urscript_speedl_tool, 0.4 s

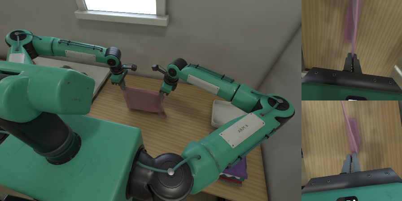R 20 642 576, -35 93 13, 29 -3 96, 4. L -189 640 636, 5 100 2, -29 4 -96, 3. Base. Camera 871, -4 77 64, 100 5 0

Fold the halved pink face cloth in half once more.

speedl(in_tool([-0.030, -0.114, 0.070, -0.11, -0.01, -0.04]), a=5) # right
rq_move(255) # right
speedl(in_tool([-0.003, 0.114, 0.074, 0.12, 0.00, -0.01]), a=5) # left
rq_move(254) # left
set_base([0.000, 0.000, 0.000])
